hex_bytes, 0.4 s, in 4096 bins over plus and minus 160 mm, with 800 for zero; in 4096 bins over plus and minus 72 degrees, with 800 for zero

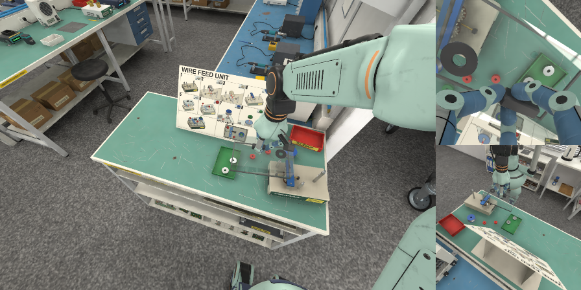R 153 491 340, 0 100 -1, -98 0 18, 10, tips 0 -12 145, 11 6 146, -12 7 145. Base. Camera 1525, 0 82 58, 100 0 0

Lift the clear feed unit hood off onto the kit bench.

7E3CC19197F2806801E43800800800800800800800800800800800800
